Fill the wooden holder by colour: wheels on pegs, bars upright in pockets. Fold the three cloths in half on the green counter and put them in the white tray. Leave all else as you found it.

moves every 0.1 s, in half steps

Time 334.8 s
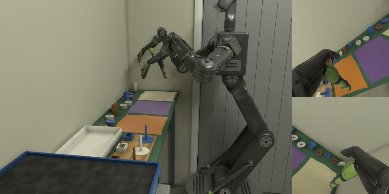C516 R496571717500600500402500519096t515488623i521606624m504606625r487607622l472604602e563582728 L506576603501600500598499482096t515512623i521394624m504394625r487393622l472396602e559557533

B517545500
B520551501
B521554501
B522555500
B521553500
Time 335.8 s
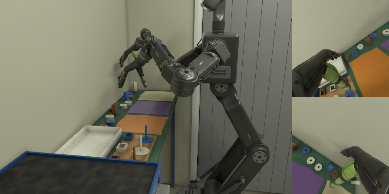C516 R470571673500600501402500519096t515488623i521606624m504606625r487607622l472604602e537583686 L479577560501600501598499482096t515512623i521394624m504394625r487393622l472396602e533557491

hold
hold
hold
hold
hold
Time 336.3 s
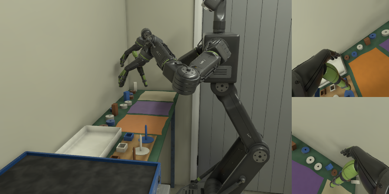C516 R471571675500600500402500519096t515488623i521606624m504606625r487607622l472604602e537582686 L480577561501600500598499482096t515512623i521394624m504394625r487393622l472396602e533557491

hold
hold
hold
hold
hold
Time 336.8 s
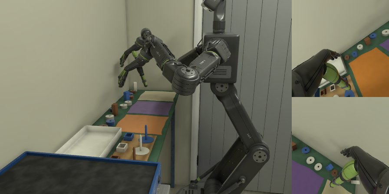C516 R471570675500600500402500519096t515488623i521606624m504606625r487607622l472604602e537582686 L480577561501600501598499482096t515512623i521394624m504394625r487393622l472396602e533557491

Lr500503501
Li501500500m501500500r500525500l501510505
R502498500 L502498500i502500500m502500500r501555484l504540505
Lr502560458l507562484
Li502500500r502539446l506553457
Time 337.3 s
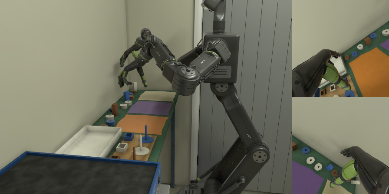C516 R470571674500600500402500519096t515488623i521606624m504606625r487607622l472604602e537582686 L480577561501600501598499482096t515512623i523395624m506394625r489455595l477449600e533557491

Lr501514461l503526455
Ll500503472
Lr501500495l500500493
L500498502t500494501i500509501m500507500l501499496
L492502503500502500500t500488501i500515501m500512500
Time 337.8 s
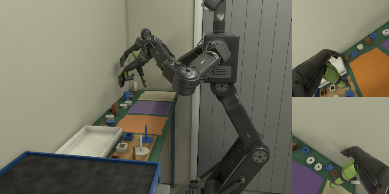C516 R470570674500600500402500519096t515488623i521606624m504606625r487607622l472604602e537582686 L480577561501600501598499482096t515511623i524397625m506395625r490460566l478462562e533557491

L482508505500506500500t500487501i500514500m500512500
L468512503500510500500t500488500i500504500m500512500
L456516505500512500500t500495500i500503500m500505500
L443522506500516502500i500501500m501500500
L437528507500518502500t500494500i500506500m500501500l500500499
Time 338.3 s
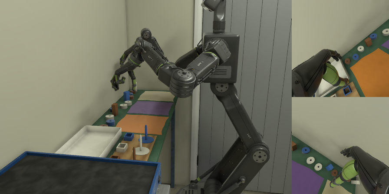C516 R470571674500600500402500519096t515488623i521606624m504606625r487607622l472604602e537582686 L468582561501600500596499471072t515496624i524411625m506409625r490460566l479461560e531560493

L435530507500518502500t500498500i500501500m500501500l500501500
L435528507500518502500t500493500i500502500m500504500r500500499l500500499
L435530507500518502500t500502500i500499500m500502500r499500500l500500501
L435532507502518502500t500502500
L437536507502518502500r500500501
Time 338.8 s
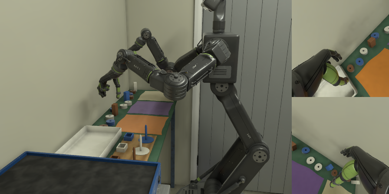C516 R470571674500600500402500519096t515488623i521606624m504606625r487607622l472604602e537582686 L450592562501600500589500455067t515494624i524412625m506412625r490460566l479461560e525564500

L441540507500518502500
L455550508500518502500
L467560507500518502500
L482568505500514502500
L492568503500508502500
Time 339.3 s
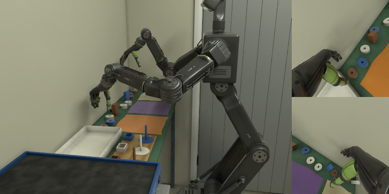C516 R470571674500600500402500519096t515488623i521606624m504606625r487607622l472604602e537582686 L440608564500600500582500442068t515495624i524412625m506412625r490460566l479461560e521570508

L498562502
L500552502
L500538500500500500500
L502526502
L504510502
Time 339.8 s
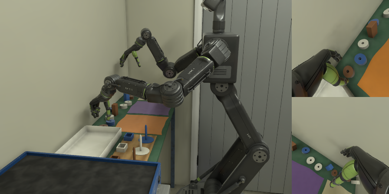C516 R470571674500600500402500519096t515488623i521606624m504606625r487607622l472604602e537582686 L439620564500600500581500441068t515495624i524412625m506412625r490460566l479461560e523575509

L504502502
hold
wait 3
L504494502
hold
L504494502
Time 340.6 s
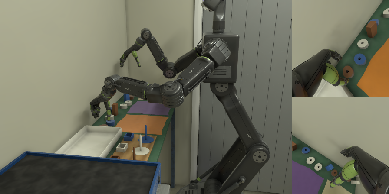C516 R470571674500600500402500519096t515488623i521606624m504606625r487607622l472604602e537582686 L439619564500600500581500442068t515495624i524412625m506412625r490460566l479461560e523575509

hold
hold
L502500500
L504514498
L506528496
L506536496
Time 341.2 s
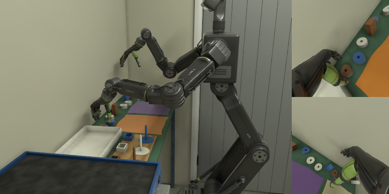C516 R470571674500600500402500519096t515488623i521606624m504606625r487607622l472604602e537582686 L440623563500600500581500442068t515495624i524412625m506412625r490460566l479461560e524576509

L504538496
L502538498e502508506
L502534500
L502520502
hold
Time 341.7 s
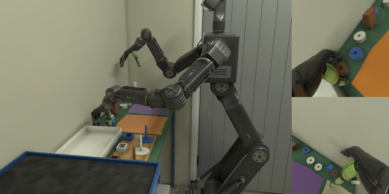C516 R470571674500600500402500519096t515488623i521606624m504606625r487607622l472604602e537582686 L440632563500600500581500441068t515495624i524412625m506412625r490460566l479461560e525578510

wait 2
Lt500495500i500505500m500505500
hold
Lt500495500i500505500m500505500
Lt500495500i500505500m500505500
Lt500496500i500505500m500505500
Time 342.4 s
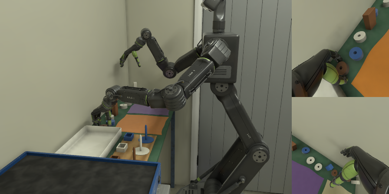C516 R470571674500600500402500519096t515488623i521606624m504606625r487607622l472604602e537582686 L440632563500600500581500441056t515489624i524418625m506418625r490460566l479461560e525578510

Lt500496500i500505500m500505500
Lt500496500i500505500m500505500
Lt500496500i500505500m500505500
Lt500496500i500505500m500505500
Lt500496500i500505500m500505500
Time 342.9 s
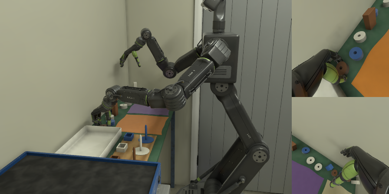C516 R470571674500600500402500519096t515488623i521606624m504606625r487607622l472604602e537582686 L440632563500600500581500441044t515484624i524426625m506425626r490460566l479461560e525578510

Lt500499500i500501500m500501500
Lt500493499i499503499m500503499r500500499l500500499
Lt501485498i499505499m500505498r500500497l500500497
Lt501481496i499508498m500508497l501500497
Lt501483497r500500497
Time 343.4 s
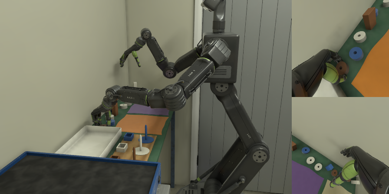C516 R470571674500600500402500519096t515488623i521606624m504606625r487607622l472604602e537582686 L440632563500600500581500441040t515482624i524427625m506426625r490460563l479461557e525578510

Lt501482497i499510499m500510498r500500497l501499497
hold
Lr500500497
Li499509498m500509497r500500497l500500498
L502490500
L504476500r500499497l500500498
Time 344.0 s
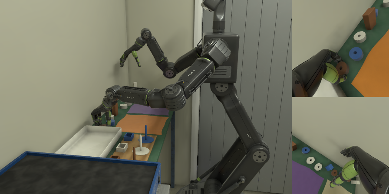C516 R470571674500600500402500519096t515488623i521606624m504606625r487607622l472604602e537582686 L440632563500600500581500441040t515483624i524428626m506427625r491460559l479460554e525578510

L504458500
L504442498
L508426495r499499499l500499499
L513414487500498500500
L520414475500492500500
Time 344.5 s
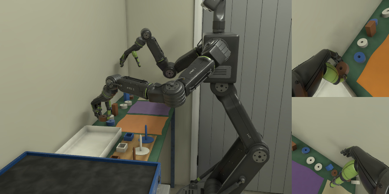C516 R470571674500600500402500519096t515488623i521606624m504606625r487607622l472604602e537582686 L441616561500600500581500442040t515483624i524428625m506427625r490459557l479459552e525573506

L527420462500484500500r500499499l500499499
L534436447500480500500
L538452431500480500500
L540470421500480500500
L541480419500480500500
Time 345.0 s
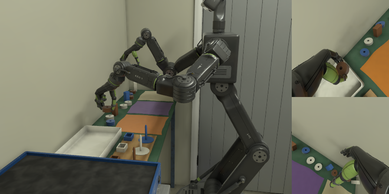C516 R471570674500600500402500519096t515488623i521606624m504606625r487607622l472604602e537582686 L450601545499600500590501457040t515483624i524428625m506427625r490458556l478458551e534564493

L541486419500480500500
L541488417498480498500
L541490417500480498500
L539492417500480500500
L539494417500480500500
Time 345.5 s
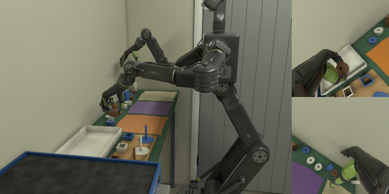C516 R470571674500600500402500519096t515488623i521606624m504606625r487607622l472604602e537582686 L460599522500600500597500475040t515483624i524428625m506427625r490458556l478458551e551550480

L539496417500480500500
L541498415500480500500
L541500417500480498500
L539504417500478498500e540436497
L539508417500478500500e536448501
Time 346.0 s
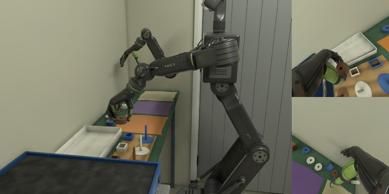C516 R471570674500600500402500519096t515488623i521606624m504606625r487607622l472604602e537583686 L470599501500600500600500492040t515483624i524428625m506427625r490458556l478458551e565529476

L539510417500480500500
L539514419498482500500
L536522423498486500500
L531524436
L524522450
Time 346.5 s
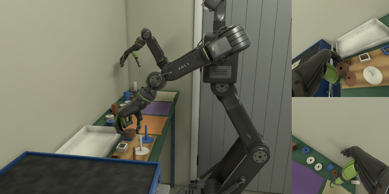C516 R471570674500600500402500519096t515488623i521606624m504606625r487607622l472604602e537583686 L480604478500600500600500508040t515483624i524428625m506427625r490458556l478458551e572519477

L517518467500500500500
L512512481
hold
hold
hold
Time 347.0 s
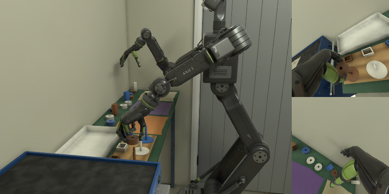C516 R470571674500600500402500519096t515488623i521606624m504606625r487607622l472604602e537583686 L482607473500600500600500508040t515483624i524428625m506427625r490458556l478458551e572520477

hold
L504498502
L506500498
L508502495
L506502494
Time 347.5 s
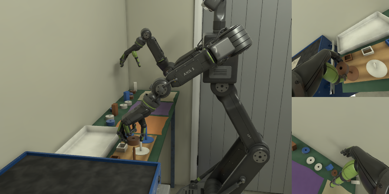C516 R470571674500600500402500519096t515488623i521606624m504606625r487607622l472604602e537583686 L483608472500600500600500508040t515483624i524428625m506427625r490458556l478458551e573520477

L504504496
L504508500
L504510502
L502510502
L502508502
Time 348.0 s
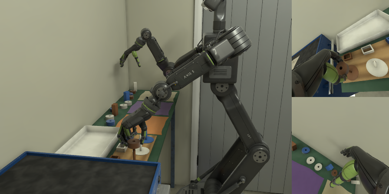C516 R470571674500600500402500519096t515488623i521606624m504606625r487607622l472604602e537583686 L484611472500600500600500508040t515483624i524428625m506427625r490458556l478458551e572521477

L502508502
L502508502
L502508502
L504508502
L504508502
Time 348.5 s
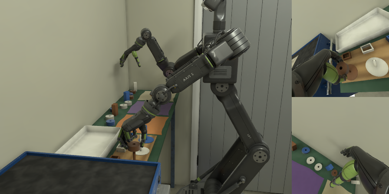C516 R470571674500600500402500519096t515488623i521606624m504606625r487607622l472604602e537583686 L484614472500600500600500508040t515483624i524428625m506427625r490458556l478458551e571522476

L502510502
L502510502
L502508502
L502508502
L502508502
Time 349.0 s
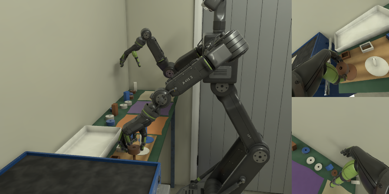C516 R470570674500600500402500519096t515488623i521606624m504606625r487607622l472604602e537583686 L484617472500600500600500507040t515483624i524428625m506427625r490458556l478458551e570524476

L502508502
L502510502
L504510502
L504508502
L502508502
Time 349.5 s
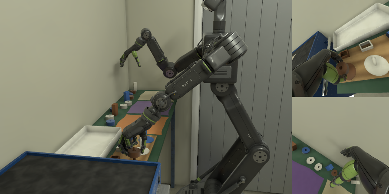C516 R470571674500600500402500519096t515488623i521606624m504606625r487607622l472604602e537583686 L484620472500600500600500507040t515483624i524428625m506427625r490458556l478458551e569526476

L502508502
L502508502
L502508502
L502508502
L502508502
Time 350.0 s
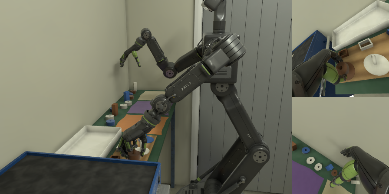C516 R470570674500600500402500519096t515488623i521606624m504606625r487607622l472604602e537583686 L484623472500600500600500507040t515483624i524428625m506427625r490458556l478458551e567527476

L502510502
L502510502
L502508502
L502508502
L502510502
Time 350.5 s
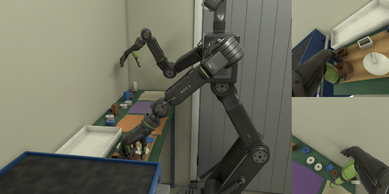C516 R470570674500600500402500519096t515488623i521606624m504606625r487607622l472604602e537583686 L483626472500600500600500507040t515483624i524428625m506427625r490458556l478458551e566529476

L504510502
L504506502i500508498m499508498r500499500
L502502502
hold
hold
Lt501484497i499506499m500507498
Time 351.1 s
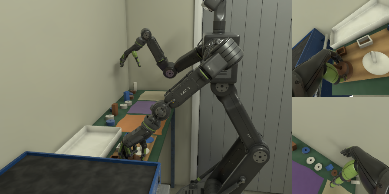C516 R470570674500600500402500519096t515488623i521606624m504606625r487607622l472604602e537583686 L484628472500600500600500507040t515483624i525428625m505427625r490457556l478458551e566531476

Lt500493499i499503499m500503499
Lt500501500i500499500m500499500
Lt500503500i500497500m500497500
Lt500505500i500495500m500495500
Lt500511500i500486500m500487500r500502503l501502502
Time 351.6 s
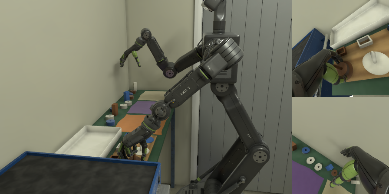C516 R470571674500600500402500519096t515488623i521606624m504606625r487607622l472604602e537583686 L483628472500600500600500507049t515487624i524424625m506423625r490457556l478458551e566531476

Lt500508500i500489500m500489500r500503504l501502503
Lt500505500m501493500r500502506l501502506
Ll500501505
Lt500499500l500501503
Lt500499500i499500500r500500502l500500502
Lr500500502l500500502
Lr500500502
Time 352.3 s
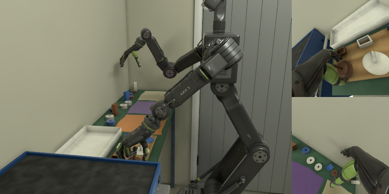C516 R470571674500600500402500519096t515488623i521606624m504606625r487607622l472604602e537583686 L483628472500600500600500507064t515493625i523414625m506414625r490460564l478461559e566531476

Lr500500502
hold
L502496502
L502484502
L504470502
L504450502
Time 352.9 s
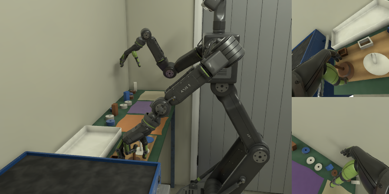C516 R470571674500600500402500519096t515488623i521606624m504606625r487607622l472604602e537583686 L484624472500600500600500507064t515493625i523414625m506414625r490460566l478461559e567529476

L504436502
L504418502
L502404506
L496414528500502500500
L485434557500504500500
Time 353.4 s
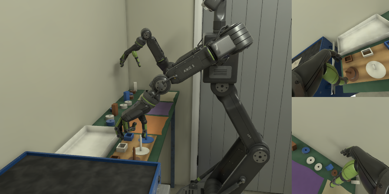C516 R471570674500600500402500519096t515488623i521606624m504606625r487607622l472604602e537583686 L483603475500600500600500507064t515493625i523414625m506414625r490460566l478461559e573518477

L478460580500508500500
L473482590500512500500
L472494596500514500500
L473496594500514500500
L473496594500514502500
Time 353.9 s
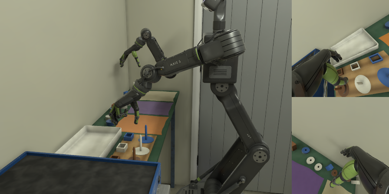C516 R470571674500600500402500519096t515488623i521606624m504606625r487607622l472604602e537582686 L474600499500600500600500495064t515493625i523414625m506414625r490460566l478461559e568523477

L472496596500516502500
L474498594500516500500
L473498594500516500500
L473498594500516500500
L473498594502514502500
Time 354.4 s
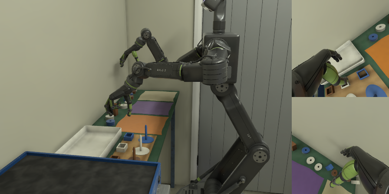C516 R470571674500600500402500519096t515488623i521606624m504606625r487607622l472604602e537582686 L466600525500600500598500481064t515493625i523414625m506414625r490460566l478461559e556546478

L473500594502514502500e437582537
L472500596500516500500e432572545
L470500596500516500500
L473502594500514500500
L473504594500514502500
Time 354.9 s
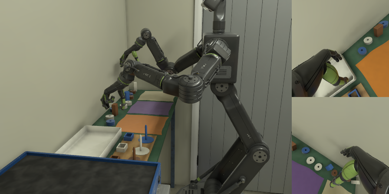C516 R470571674500600500402500519096t515488623i521606624m504606625r487607622l472604602e537583686 L457601550500600500595500468064t515493625i523414625m506414625r490460566l478461559e538564490

L473504594500516502500
L473506594500516500500
L473512592500514500500
L473526588
L476542578
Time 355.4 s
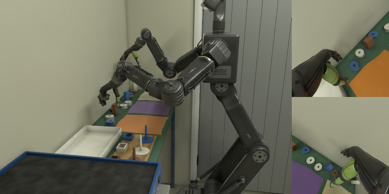C516 R470571674500600500402500519096t515488623i521606624m504606625r487607622l472604602e537582686 L449606574500600500590500457064t515493625i523414625m506414625r490460566l478461559e523573508

L484554555
L494560530
L499554512
L502542504
L500522500
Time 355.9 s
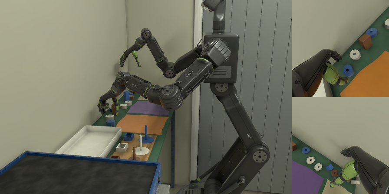C516 R471570674500600500402500519096t515488623i521606624m504606625r487607622l472604602e537583686 L447620580500600500590500457064t515493625i523414625m506414625r490460566l478461559e522580515

hold
hold
hold
L504510500
L502526500
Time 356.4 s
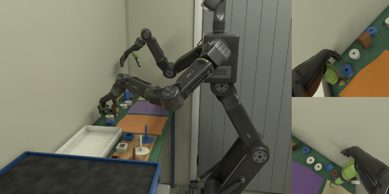C516 R470571674500600500402500519096t515488623i521606624m504606625r487607622l472604602e537583686 L447623580500600500590500457064t515493625i523414625m506414625r490460566l478461559e523581515

L502534500
L502534502
L502534502
L502530500
L504518500
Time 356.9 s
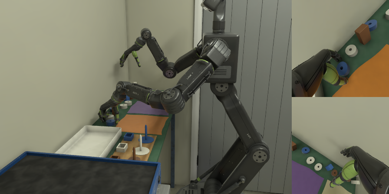C516 R470571674500600500402500519096t515488623i521606624m504606625r487607622l472604602e537583686 L447632580500600500590500457064t515493625i523414625m506414625r490460566l478461559e524584517

hold
hold
L502496500
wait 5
Lt500495500i500505500m500505500
hold
Li500505500m500505500
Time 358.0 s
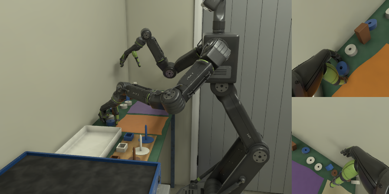C516 R470571674500600500402500519096t515488623i521606624m504606625r487607622l472604602e537583686 L447632580500600500590500457057t515490625i523418625m506417626r490460566l478461559e525584517

L502498500t500496500i500505500m500505500
Lt500496500i500505500m500505500
Lt500496500i500505500m500505500
Lt500496500i500505500m500506500
L502496500t500496500i500505500m500505500
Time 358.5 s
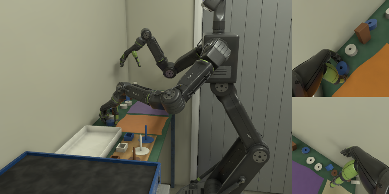C516 R470571674500600500402500519096t515488623i521606624m504606625r487607622l472604602e537583686 L447632580500600500590500457045t515484625i523424625m506424626r490460566l478461559e525584517

Lt500496500i500501500m500506500
Lt500499500m500501500
Lt501492499i500503500m500503499
L502498500t501485498i500507499m500506498r500500497l501500497
Lt501481496i499509498m500508497
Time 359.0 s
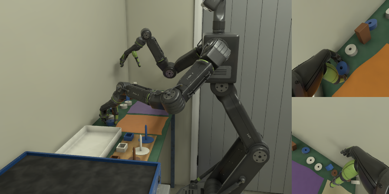C516 R470571674500600500402500519096t515488623i521606624m504606625r487607622l472604602e537583686 L447632580500600500590500457042t515483625i524426626m506427626r490460565l479461559e525584517

hold
Lt501482496i499510498m499510497r500500497l501499498
Ll501499498
Lr500500497l500500498
Lr500500497l500500498
hold
L502490500r500499497l500499498
